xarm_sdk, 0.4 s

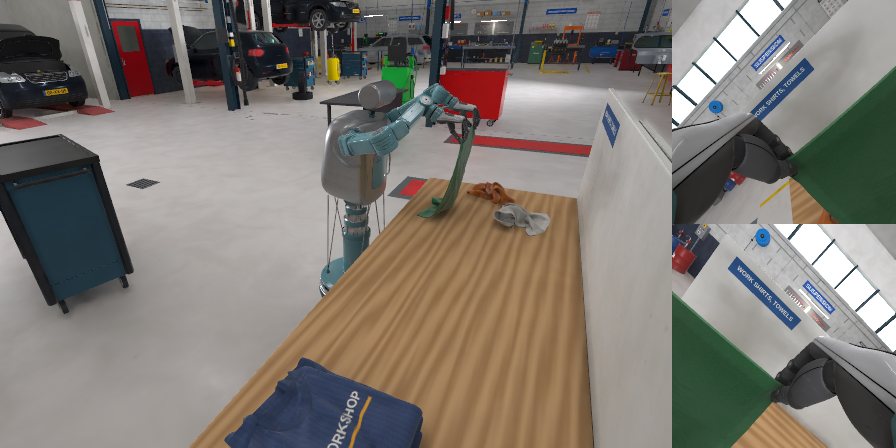R 567 -150 1206, 42 0 -91, 91 -1 42, 0, tips 13 37 125, 22 48 125, 4 49 126. L 569 117 1205, 42 0 -91, -91 0 -42, 0, tips 15 -40 125, 22 -52 126, 4 -48 124. Base. Camera 831 -1802 1623, -42 79 -45, 89 46 -3
right.set_servo_cartesian([567.4, -150.4, 1205.5, 155.2, -0.3, 89.8])
right.set_gripper_position(0)
right.move_thumb(13.0, 37.3, 125.2)
right.move_index(21.6, 48.5, 125.1)
right.move_middle(3.6, 48.8, 125.8)
left.set_servo_cartesian([569.2, 116.5, 1205.0, -155.3, 0.0, -90.3])
left.set_gripper_position(0)
left.move_thumb(14.9, -39.7, 125.0)
left.move_index(21.6, -52.1, 126.2)
left.move_middle(3.9, -48.0, 123.5)
base.move(0.0, 0.0, 0.0)

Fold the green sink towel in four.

right.set_servo_cartesian([573.7, -147.2, 1254.2, 152.5, -0.3, 89.8])
right.move_thumb(20.1, 79.7, 102.3)
right.move_index(17.1, 23.0, 111.1)
right.move_middle(5.5, 34.7, 117.5)
left.set_servo_cartesian([575.2, 121.1, 1254.1, -152.9, 0.0, -90.3])
left.move_thumb(20.8, -79.3, 103.2)
left.move_index(18.0, -23.3, 111.2)
left.move_middle(5.1, -38.6, 117.7)
base.move(-0.1, -0.2, 0.0)
